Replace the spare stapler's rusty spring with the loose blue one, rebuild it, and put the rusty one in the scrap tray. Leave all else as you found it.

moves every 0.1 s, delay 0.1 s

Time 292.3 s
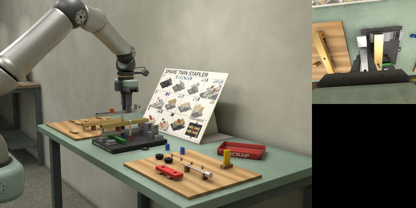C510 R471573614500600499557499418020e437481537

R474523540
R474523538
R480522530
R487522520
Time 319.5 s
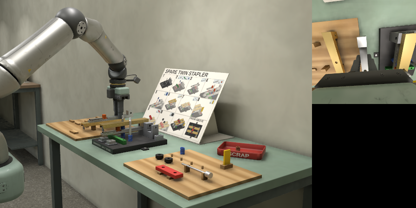C510 R464579624501600500557500418020e435487545

R524476463
R524476463
R524476463
R524475463
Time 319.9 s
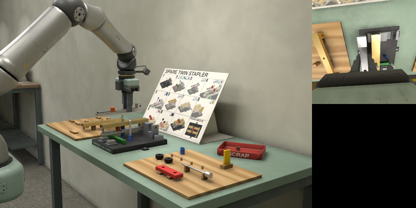C510 R476567606500600500557500418020e436476529

R523478465
R519486471
R513497479
R508508487
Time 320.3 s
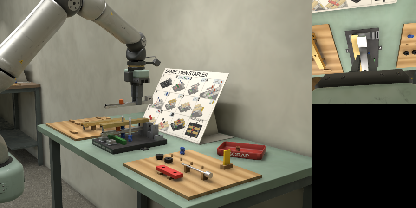C510 R485560593500600500557500418020e436472522

R505514493
R502516497
R500515499
R500510500
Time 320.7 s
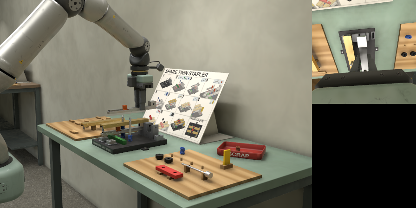C510 R487566589500600500557500418020e438473521

R500505500
hold
hold
hold
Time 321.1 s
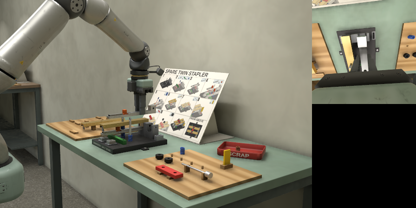C510 R487569589500600500557500418020e439474522

R500499500
R500501500500499500500
R501504500
R501505500
R500504500
R499504500
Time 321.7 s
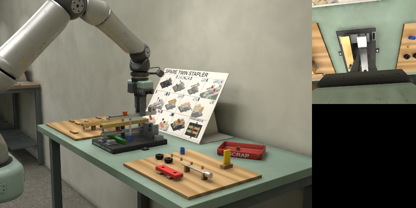C510 R487570589500600500558500418020e439474522

R500505500
R500505500e505504498
R500505500e505503498
R500504500e503502500
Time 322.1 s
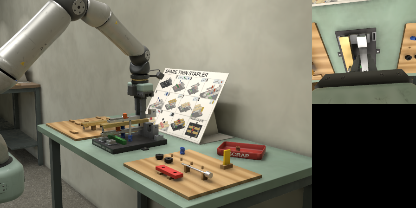C510 R487573589500600500558499418020e441476522

R500504500e501502501
R500505500e501502501
R500504500e501501501
R500504500
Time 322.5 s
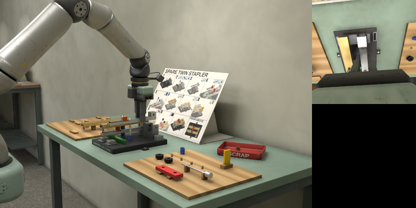C510 R487575589500600500558499418020e441477522

R500505500
R500505500
R500504500
R499504500
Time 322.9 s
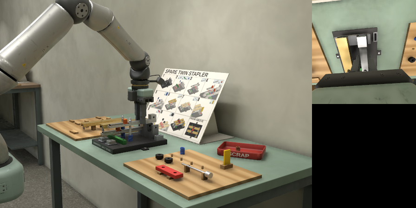C510 R487578589501600500558499418020e442477523

R499505500
R500505500
R500504500
R500504499
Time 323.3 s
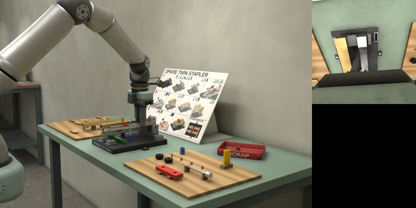C510 R487580589501600500558500418020e443478523

R500504499
R500505500
R500505500
R500505500
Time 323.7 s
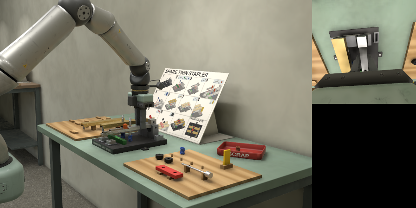C510 R487583589500600500558500418020e444479524

R500504500
hold
hold
hold
